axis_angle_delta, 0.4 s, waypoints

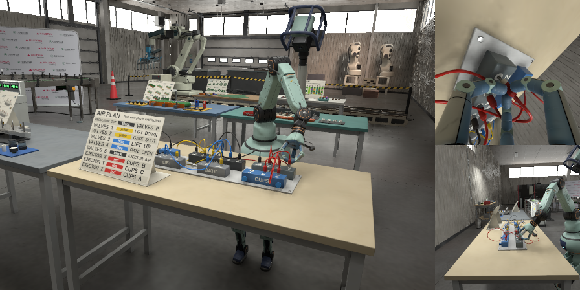R 506 283 79, 66 -4 -75, 75 3 66, 10, tips 0 -10 130, 13 6 133, -14 6 133. Base. Camera 1882 532 510, -88 -39 -25, -41 91 3

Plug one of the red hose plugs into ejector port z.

position: -0.4 -0.1 -0.2; gripper: 0.0; thumb: 0.0 0.0 0.1; index: -0.7 -0.3 -0.4; middle: 0.7 -0.2 -0.4
